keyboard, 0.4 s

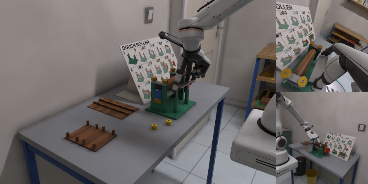R 200 363 998, -16 98 13, 58 -1 81, 134, tips 21 -10 177, 34 143 179, 9 148 178, -14 59 83, -31 59 75. Base. Camera 496, 0 38 93, 100 -1 0

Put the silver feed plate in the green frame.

> a5 w4 x15 B -4 0 0.0
